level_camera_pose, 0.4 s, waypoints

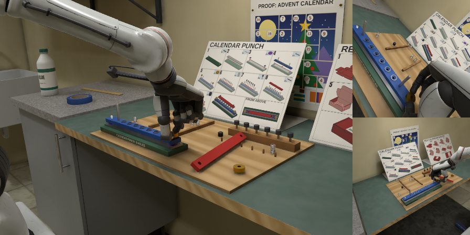R -21 317 898, 2 100 3, 42 -4 91, 10, tips 23 44 154, 26 86 156, 9 63 98, -14 59 88, -31 58 80. Base. Camera 1229, -1 28 96, 100 5 0
R495579475502600503542496591010t500500500i500500500m500500500r500500500l500500500 B500500500

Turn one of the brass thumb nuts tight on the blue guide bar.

R495579475502600503542496591016t497496500i504504500
